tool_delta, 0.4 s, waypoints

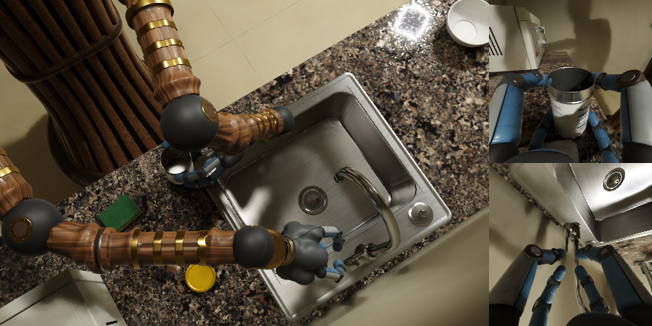R 205 1171 80, 62 78 0, 55 -44 71, 33, tips 0 -27 179, 27 0 179, 0 26 179, -26 0 179. L -153 1312 328, -92 17 -36, -37 -70 61, 105, tips 0 64 179, 60 -2 178, 2 -61 179, -61 3 179. Camera 2300, 1 97 24, 100 -1 0

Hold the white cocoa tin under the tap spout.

R500500500i501500500r500500500 L513509489501500499485t500494499i490508498m492511498r511492498
